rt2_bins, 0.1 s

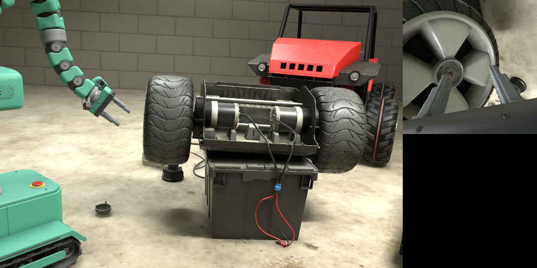R 572 -16 416, 62 -50 -61, -36 50 -79, 60. Camera -382 -1277 765, 73 64 -25, 67 -74 5

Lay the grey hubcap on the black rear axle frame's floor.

0 126 129 114 140 129 118 117
